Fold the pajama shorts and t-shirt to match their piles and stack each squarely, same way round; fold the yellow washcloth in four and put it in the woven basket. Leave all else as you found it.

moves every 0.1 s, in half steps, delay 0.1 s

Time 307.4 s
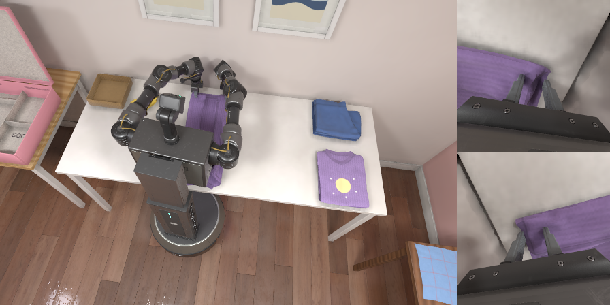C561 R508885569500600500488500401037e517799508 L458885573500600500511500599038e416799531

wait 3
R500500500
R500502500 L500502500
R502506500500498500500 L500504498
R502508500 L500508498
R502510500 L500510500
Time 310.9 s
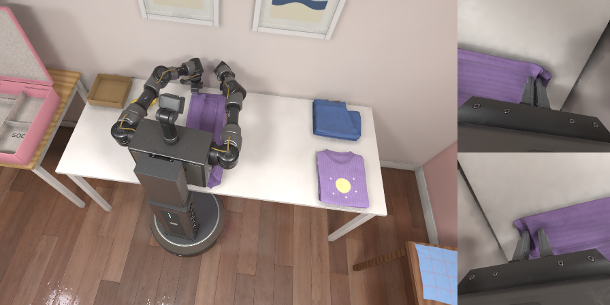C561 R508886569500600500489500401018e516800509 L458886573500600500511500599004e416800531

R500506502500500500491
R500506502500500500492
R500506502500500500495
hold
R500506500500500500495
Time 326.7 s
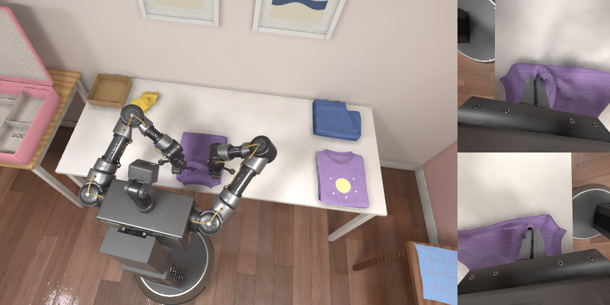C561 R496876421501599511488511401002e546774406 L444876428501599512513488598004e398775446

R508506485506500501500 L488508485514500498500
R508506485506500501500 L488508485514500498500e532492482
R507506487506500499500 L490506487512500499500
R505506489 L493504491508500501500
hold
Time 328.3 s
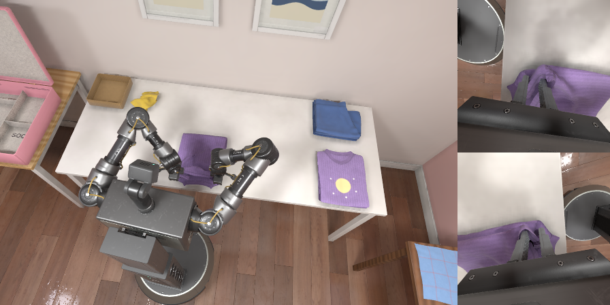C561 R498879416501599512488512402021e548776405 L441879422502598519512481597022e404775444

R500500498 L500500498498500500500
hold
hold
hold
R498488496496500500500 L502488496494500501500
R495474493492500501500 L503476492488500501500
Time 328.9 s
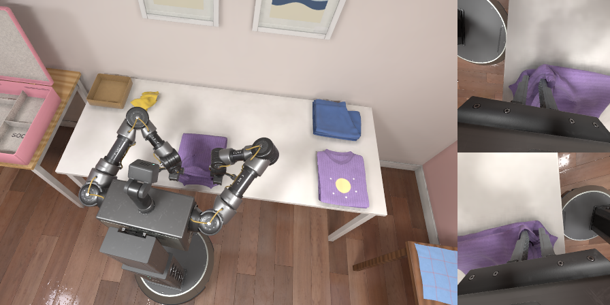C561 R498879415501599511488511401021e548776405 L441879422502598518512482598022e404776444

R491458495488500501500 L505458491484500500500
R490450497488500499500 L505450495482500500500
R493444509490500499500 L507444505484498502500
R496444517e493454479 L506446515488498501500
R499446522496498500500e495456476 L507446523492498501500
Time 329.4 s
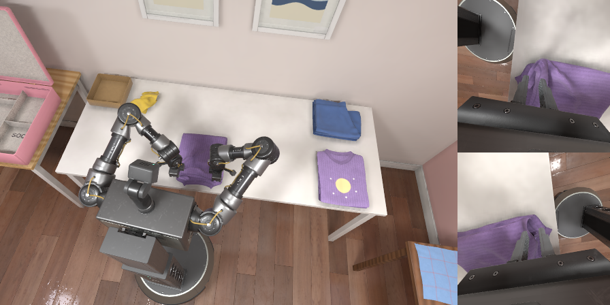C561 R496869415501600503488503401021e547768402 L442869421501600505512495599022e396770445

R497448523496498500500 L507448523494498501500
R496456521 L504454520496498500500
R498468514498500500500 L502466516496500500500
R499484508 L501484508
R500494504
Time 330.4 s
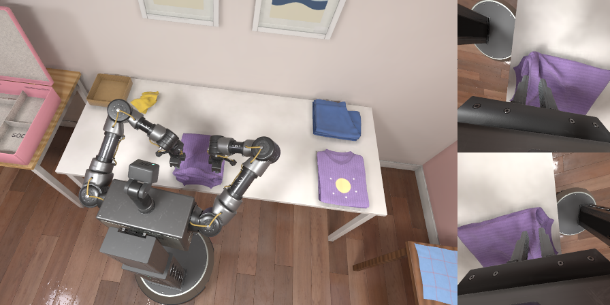C561 R496857420500600500488500401021e546759397 L443857426500600500511500599022e389763444

R504504568 L508504570500498500500e491504505
R504506588 L510506587e495508507
R508506598500498500500 L511506595e497512506
R508506598 L510506598e503512506
R507506596 L511506595
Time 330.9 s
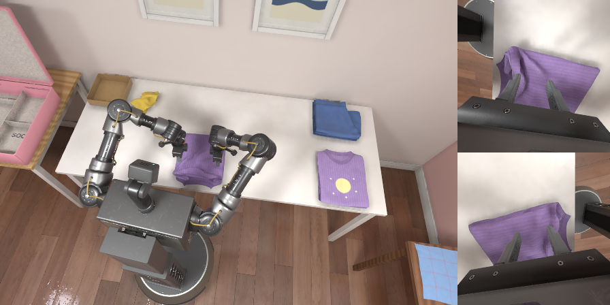C561 R498858440500600499489499401052e540763404 L446858445500600499510501599052e388765446

R506504598 L511504595
R506506598 L512504597
R507508596e444518539 L511508595
R507522592498500500500 L511522591500500500500
R508536588496502500500e438554552 L510538585496502500500
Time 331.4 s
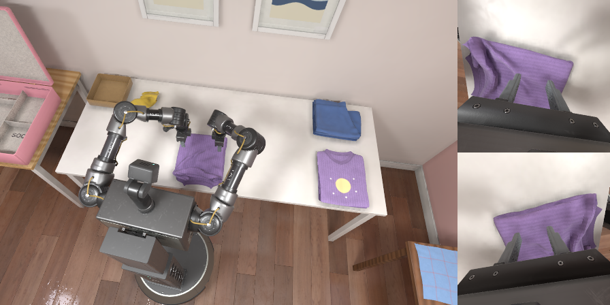C561 R499859461500600499489499401052e530767412 L448859467500600499510501599052e392769446

R506548584494502501500e432570554 L508546584494502501500
R507548580494502501500 L510548581494502501500
R506540568494502499500 L508540568494502501500
R504528550e427562533 L506528548
R499514526e456544519 L503514524
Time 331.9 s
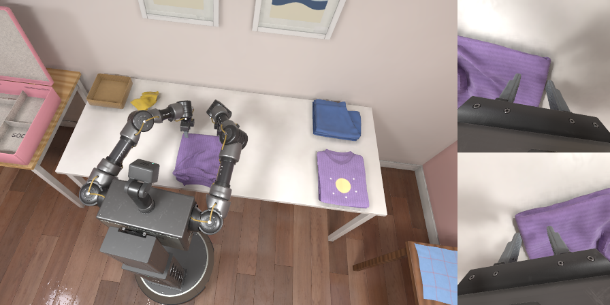C561 R501869481499600493488493401052e512782425 L450869487499600494512507599052e408784445

R499504508500500500500e487516506 L501504508
Re498500500 L502500500
hold
hold
R498524502 L500524498
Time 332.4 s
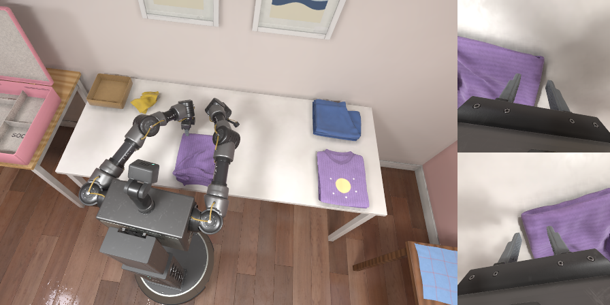C561 R501871485499600493488493401052e506787427 L451871490499600494512507599052e411788444

R496548502 L500546496
R496564502 L500562496498500500500
R496558502502500500500 L500558498
R498536502 L502538498
hold
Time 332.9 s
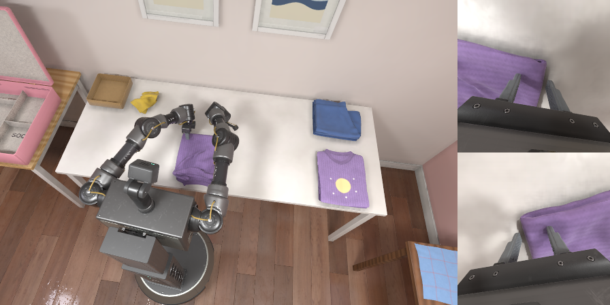C561 R500883485499600493488493401052e506795428 L451883490499600492512508599052e412796445

hold
R498500498
L498500500
hold
hold
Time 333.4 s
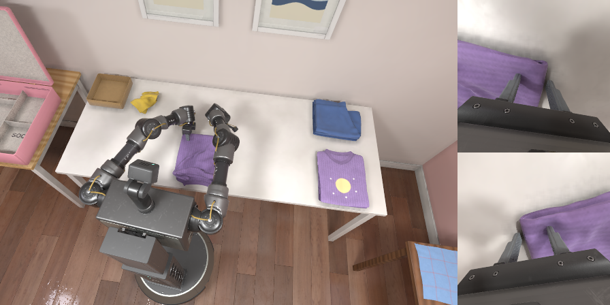C561 R500883485499600493488493401052e506795428 L451883489499600493512507599052e412796445

R500498500
R500500500 L500500498
R500502500 L500502500
R500506500 L500506500
R500506500 L500508500
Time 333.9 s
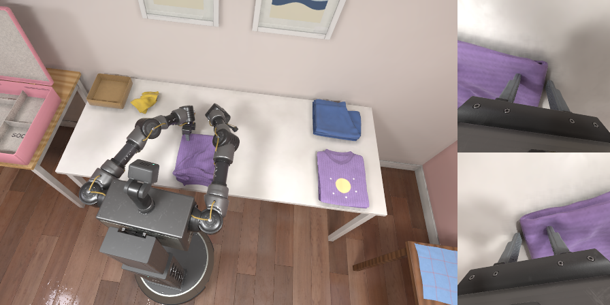C561 R500883485499600493488493401052e506795428 L451883489499600493512507599052e412796445

R500508500 L500510500
R500510500e496514500 L500510500
R500510498e498520500 L500510500
R500510498e500516500 L500510500
R502510500e498510498 L500510500
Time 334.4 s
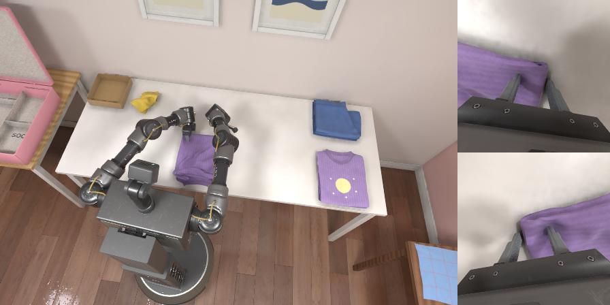C561 R500886485499600493488493401052e505799429 L451886489499600493512507599052e412799445

R500510500e496506498 L500510500
R500498500e502496500 L500498500
Re504498500 L500498500
hold
hold
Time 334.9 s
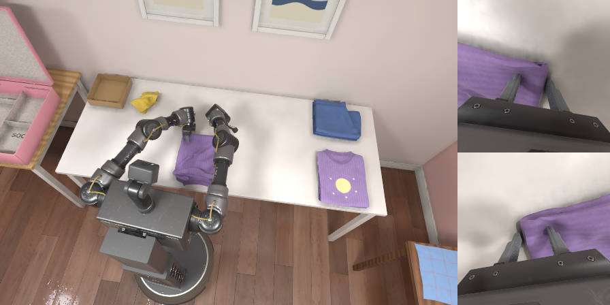C561 R500886485499600493488493401052e505799429 L451886489499600493512508599052e412799445

hold
hold
R500502500 L500502500
R500504500 L500504500
R500506500 L500506500
L500506500502502500500
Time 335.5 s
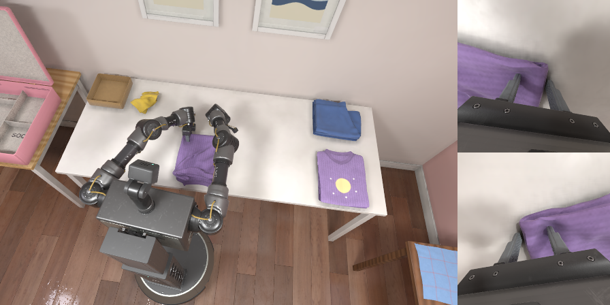C561 R500886485499600493488493401052e505799429 L451886489499600493512507599052e412799445

R500504500
R500506500
L500506500
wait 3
R500506500500500500460 L500506500500500500460
R500506500500500500460 L500506500500500500460
R500504500500500500460 L500506500500500500460
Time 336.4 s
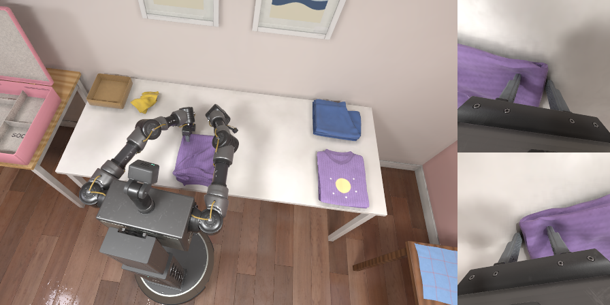C561 R500886485499600493488493401052e505799429 L451886489499600493513507599052e411798445

R500504502500500500490 L500506500500500500460
R500508504500500500490 L502506504500500500490
R500508504500500500492 L502508504500500500490
R500508502500500500490 L502508500500500500492
R500506498500500500468 L500508498500500500490
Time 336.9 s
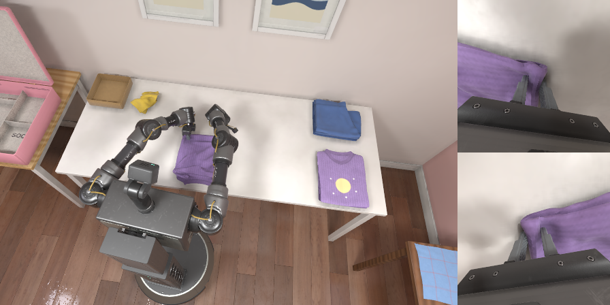C561 R500886485499600493488493401032e505800429 L451886490500600493513507599025e412799445

L500508500500500500490
L500508502500500500494
R502508504 L500508502500500502493
R502508502 L500508500500500502494
L502508500
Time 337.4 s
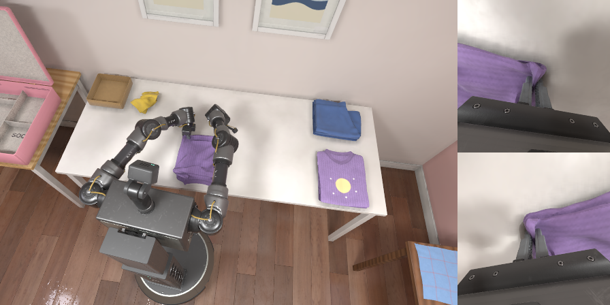C561 R500886485499600493487493401008e505799429 L450886489499600493513507599008e412799445

hold
hold
hold
hold
hold
L500510500
hold
L502508500
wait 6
R502506502 L500506500
R502494500502500500500 L500496500502500500500
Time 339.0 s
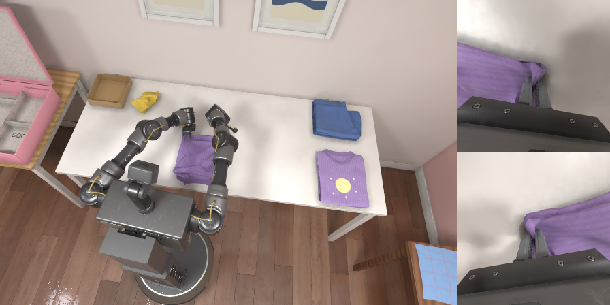C561 R500886485499600493488493401008e505799429 L451886489499600493512507599008e412799445

R502480496504500500500 L502482498
R501460492506500499500 L501460494506500497500e475466509
R500442486508500499500 L499442490508500499500
R500432482508500499500 L497430490508500499500
R498430482506500501500 L497430488506500499500
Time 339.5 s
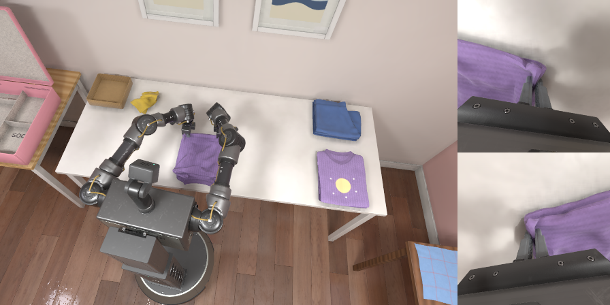C561 R500878483500600498487498401008e513792427 L451878488500600497513503599008e408793447

R498434482504500502500 L496434486506500499500
R496438480504500500500 L496436480
R493438477e521448477 L495438476504500500500
R495436476502498500500e513440476 L493438475e475442491
R495436476502498500500e511440475 L493436475502498500500
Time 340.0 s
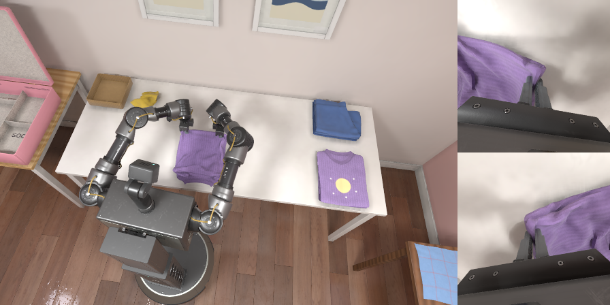C561 R499861478500600502488502401008e521780421 L450862484500600502513498599008e401779447

R495436476 L493436475502498500500
R495438478504500500500 L495436476502498500500
R495438478e506444469 L495438476502500500500
R495438476504498500500e504442467 L493438477504498500500
R493436475504498500500 L493438475e482450480
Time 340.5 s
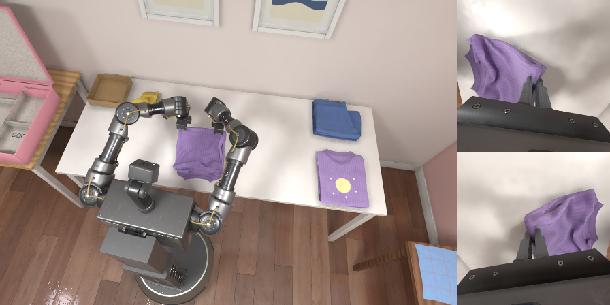C561 R498844472501600505489505401008e524763413 L448844477501600505511495599008e394764443

R489436475504500500500 L489436475506500499500e479446476
R489438475506500499500 L489438475506500499500e478442470
R487438477506500499500e502450464 L487438475506500499500e478442468
R487438475508500499500e499446460 L487438475506500499500e480446468
R487438475506500499500e500452462 L487438473508500499500
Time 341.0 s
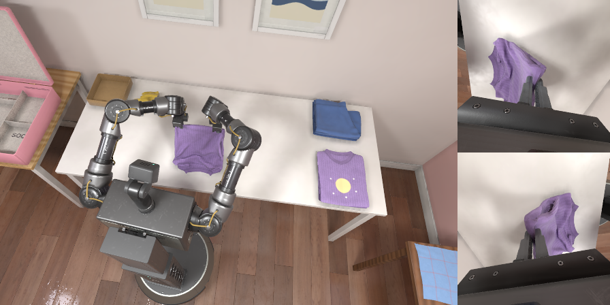C561 R495829466501599511489511401008e525751404 L446829471502599510511490599008e388750436

R487438473506500499500e504460463 L487438473508500499500
R489438475506500499500e502462466 L489438475506500499500
R489440477508500499500e497458460 L489440477506500501500e485456461
R487438479508500499500e487454457 L487438479508500499500e486450453
R486434484508500499500e483456460 L486434484508500499500
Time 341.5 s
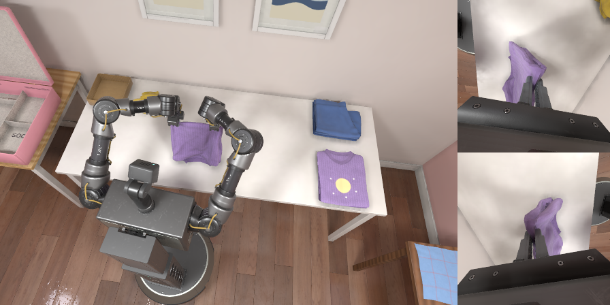C561 R493815461502599516489516402008e525743397 L443815466502599516511484598008e384741430

R484434488508500499500e480462468 L483432490506500499500
R483434496508500499500e479468472 L483434496506500499500
R484434500506500499500e475470475 L484436500508500499500
R484434500506500499500e473472477 L486436500508500501500
R484434498508500499500e473472475 L484432498508500501500
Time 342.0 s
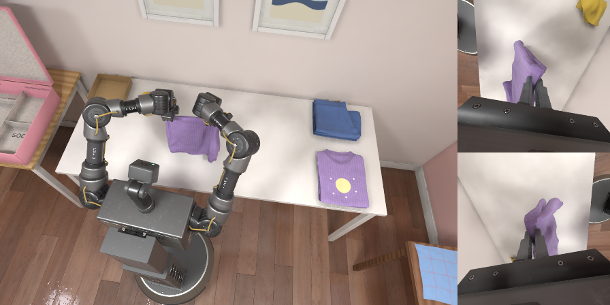C561 R489799459502598522489522403008e520734389 L439799464503597522511478597008e380732420

R484434498508500499500 L483434496508500499500
R488446497508500499500 L486446498506500499500
R490460499 L490460499504500500500
R496480502 L496480500
R500492502
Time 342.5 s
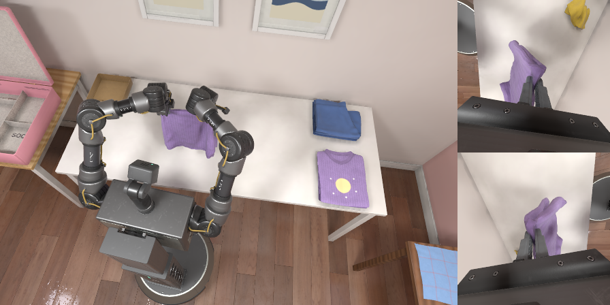C561 R486786458503596527489527404008e514728384 L436786463503596527511473596008e379726412

hold
R500500500502500500500
hold
hold
hold
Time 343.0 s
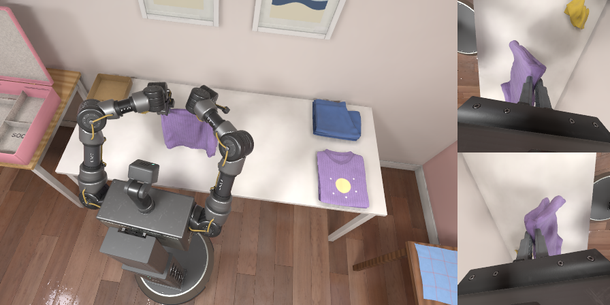C561 R486785458503596528489528405008e513728384 L436785463503596527511473596008e379726411

hold
hold
hold
hold
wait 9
B501500496
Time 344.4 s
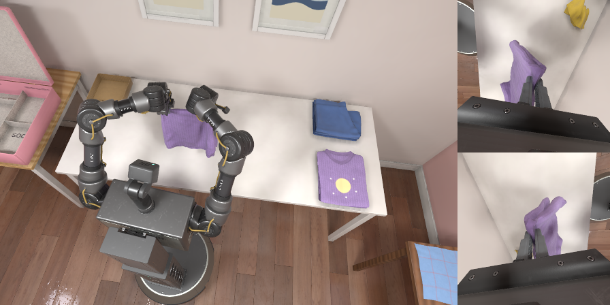C561 R486785458503596528489528405008e513728384 L436785464503596527511473596008e379726411

B501500490
R500498500 L500498500 B502500484
B503500478
R502498498 B504500471
L502500500 B504500466
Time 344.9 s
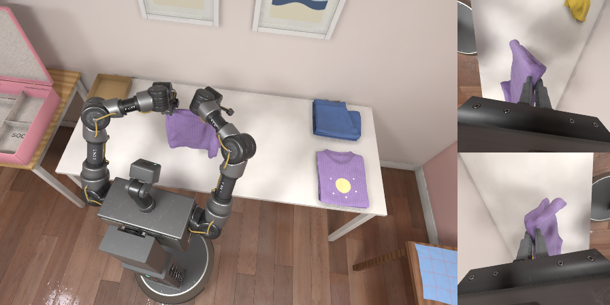C561 R492785456505596527484528405008e515728381 L443785464505596527516473595008e383725414

B505500460
R502500498 L502500498502500500500 B506500455
B507500450
L502498500 B508500445
L502498500 B508500440
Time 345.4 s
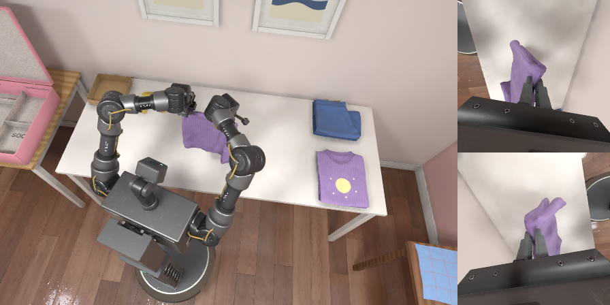C561 R515785445509596526467528410008e524728366 L467785461510596526533472590008e400725424

B509499435
R502498498 B510499431
B510499428
R502500498 B510499425
B510499421
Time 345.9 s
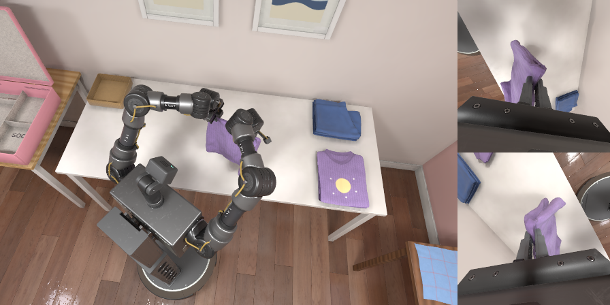C561 R540785425515596523448528419007e530728348 L497785452515596523552472581008e420725430

B511499419
B511499417
L502500498 B512499415
B512499413
R500498498 B512499413
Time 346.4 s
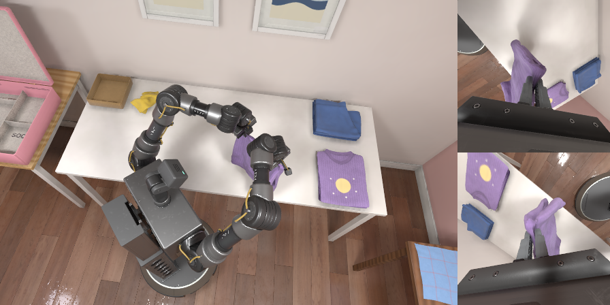C561 R564785391521596518426528439007e532728321 L532785430521596518574472561008e452725432

R500498498 L498498498 B512499411
B512499413
B512499413
B512499412
B511499414
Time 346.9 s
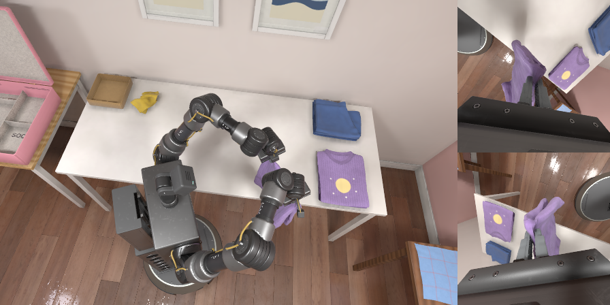C561 R578785349526596510410528466007e526728293 L560785396526596510590472534008e484725423

B511499416
B511499417
B511499422
B510499425
B510499428
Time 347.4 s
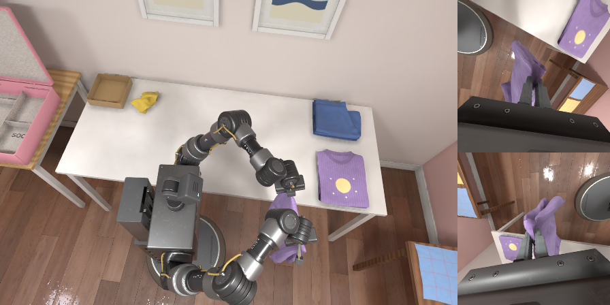C561 R578785304528596501404528497007e507728265 L576785354528596501596472503008e515725402

R498498502 B510499430
B509499434
B508499438
B508499442
L498498502 B507499448
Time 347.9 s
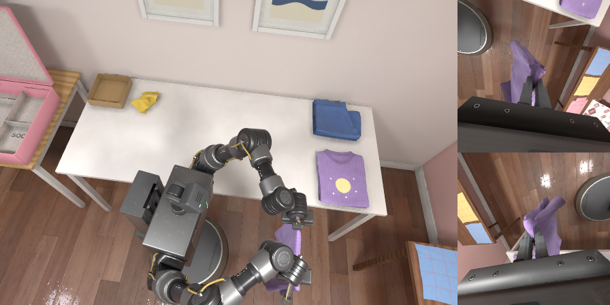C561 R569785275527596495406528518007e494728254 L578785324527596495594472482008e529725386

B506499454
R500500502 L500500504 B505499459
B505499465
B504499470
R500498502 L500498502 B503499476
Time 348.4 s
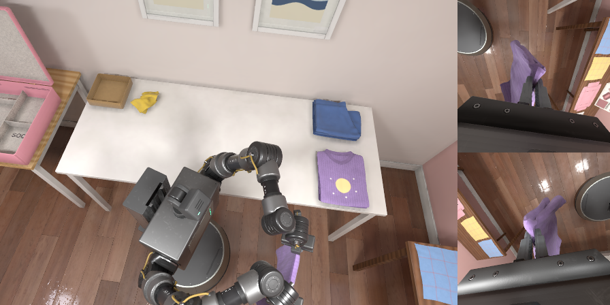C561 R559785255526596490410528533007e479728246 L576785302526596490590472467008e538725370

B502499482
R500498504 B502499488
B501499494
B502499498
L500500502 B508499500
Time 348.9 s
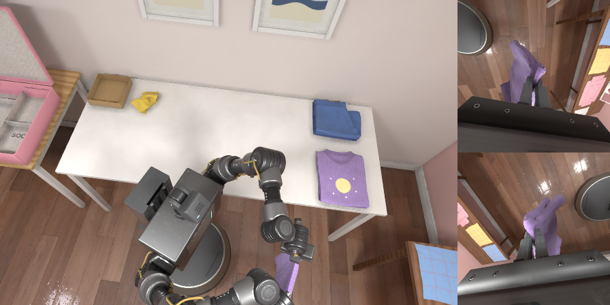C561 R556785251526596489411528537007e476728245 L575785297526596489589472463008e540725366

B516499501
B524500503
B532500505
B539500505
B546500505
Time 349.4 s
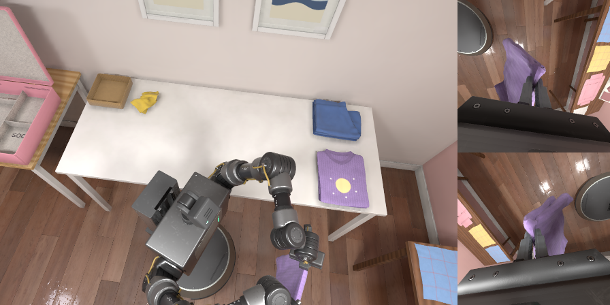C561 R565785244526596489412528538007e484728240 L584785290526596489588472462008e549725361

B552500506
B557501505
B561501505
B567501503
B570501502
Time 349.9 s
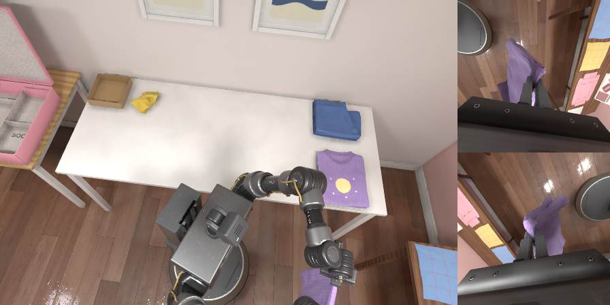C561 R591785231526596489411528537007e509728226 L610785277526596489589472463008e573725348

B572501502
B574501501
B573501500
B573501500
B573501499
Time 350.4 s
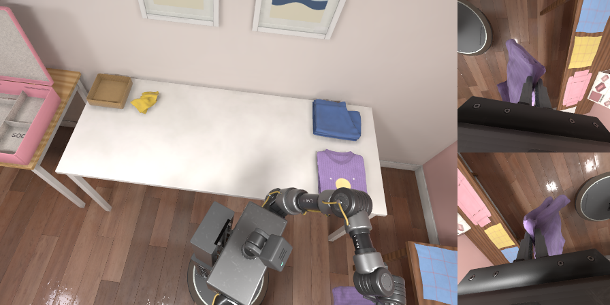C561 R626785212526596489411528537007e542728208 L644786259526596489589472463008e606725330

B571501499
B567500498
B563500498
L496498502500500500500 B559500499
B555501500
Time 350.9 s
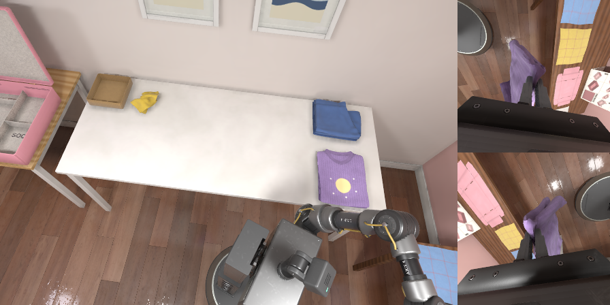C561 R657786195526596490411528537007e574728191 L676786241525596489589472463008e638725312

B548500500
B542500499
B536500499
B528500500
B520500499
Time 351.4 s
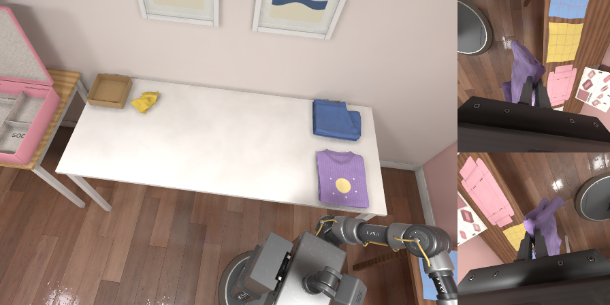C561 R679786183525596490411528537007e599728178 L697786230525596489589473463008e662725299

B512500500
B505500500
B501500503
B502500509
B504500516
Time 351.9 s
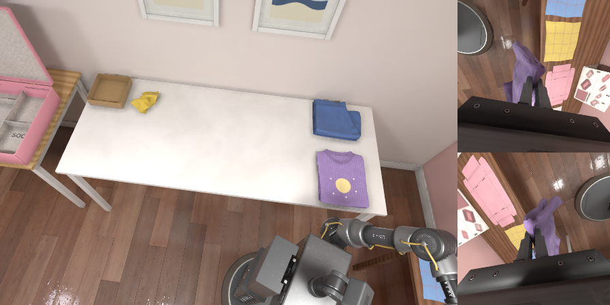C561 R681785183526596490411528536007e602728176 L700785229526596489589472464008e665725298

B506501521
R506502501 B508501527
B510501533
L500498502 B511501538
B512501543
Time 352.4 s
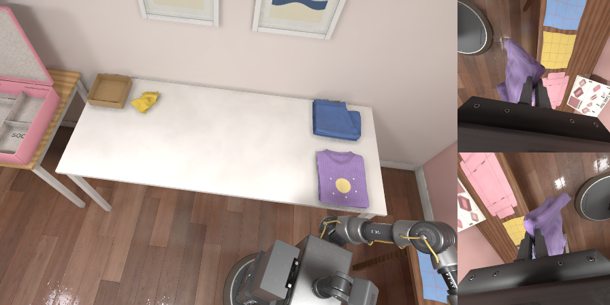C561 R696785193527596493408528526007e618728178 L709785241527596492592472474008e667725306

R500498502 B514501548
L500500502 B515501553
B517501559
L500500504 B518501563
R500500504500498500500 B520502567
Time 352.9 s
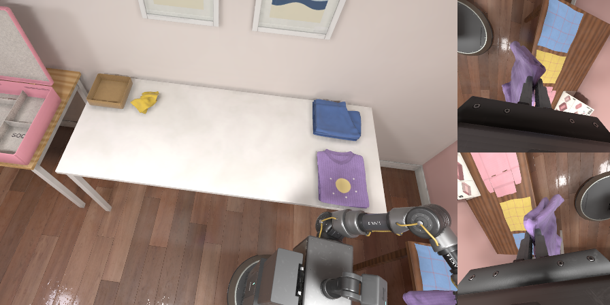C561 R716785213528596497404528509007e638728183 L720785262527596497596472491008e667725317

B520502570
B521502572
L498498500500498500500 B522502576
L498498502 B523502578
B524502583
